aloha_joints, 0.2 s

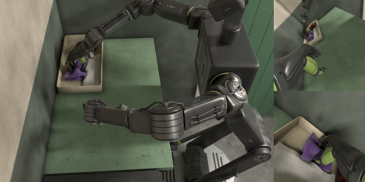R joints 91 33 -113 67 69 -38 47, 674 -221 891, 4 -1 -100, 100 7 4, 34, tips 15 23 124, 21 71 125, 4 72 125, -12 66 121, -27 68 109. L joints 119 39 -140 90 -18 39 106, 512 159 976, 2 -7 -100, -22 97 -8, 50, tips 15 -14 124, 21 -79 125, 4 -79 125, -13 -80 122, -28 -82 109. Torso joints 427. Base. Camera 344 906 1959, 1 -68 -74, -100 -2 0
[2.081, 0.684, -2.450, 1.568, -0.320, 0.672, 1.847, 0.52, 0.015, -0.014, 0.124, 0.021, -0.079, 0.125, 0.004, -0.079, 0.125, -0.013, -0.080, 0.122, -0.028, -0.082, 0.109, 1.586, 0.570, -1.968, 1.173, 1.209, -0.667, 0.825, 0.35, 0.015, 0.023, 0.124, 0.021, 0.071, 0.125, 0.004, 0.072, 0.125, -0.012, 0.066, 0.121, -0.027, 0.068, 0.109, 0.427, 0.000, 0.000, 0.000]

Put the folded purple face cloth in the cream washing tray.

[2.080, 0.684, -2.449, 1.567, -0.320, 0.672, 1.847, 0.53, 0.015, -0.014, 0.124, 0.021, -0.080, 0.125, 0.004, -0.079, 0.125, -0.013, -0.080, 0.122, -0.028, -0.082, 0.109, 1.585, 0.562, -1.963, 1.157, 1.226, -0.674, 0.805, 0.50, 0.015, 0.013, 0.124, 0.021, 0.081, 0.125, 0.004, 0.082, 0.125, -0.012, 0.079, 0.122, -0.027, 0.080, 0.110, 0.427, 0.000, 0.000, -0.001]
